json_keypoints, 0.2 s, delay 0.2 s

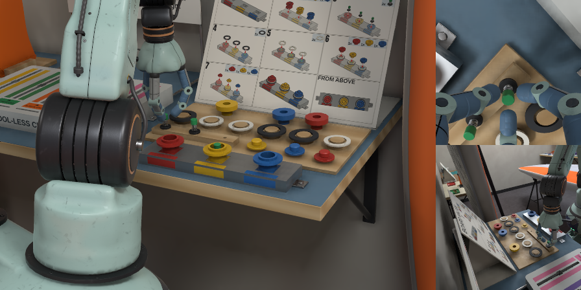R 350 294 906, 0 0 -100, 88 47 0, 21, tips 0 -18 147, 16 9 147, -17 10 146. Camera -546 -739 1431, 65 64 -41, 69 -72 -4
{"arm": {"points": [350.7, 293.6, 1025.6, 332.1, 284.3, 905.6, 368.7, 303.6, 905.6], "thumb": [0.0, -17.8, 146.5], "index": [16.0, 8.9, 146.9], "middle": [-17.2, 9.9, 146.4]}}

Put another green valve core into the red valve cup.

{"arm": {"points": [350.3, 293.8, 1024.7, 341.3, 289.6, 904.7, 358.9, 298.9, 904.7], "thumb": [0.0, -9.7, 146.5], "index": [8.2, 4.6, 147.0], "middle": [-11.0, 6.7, 146.4]}}
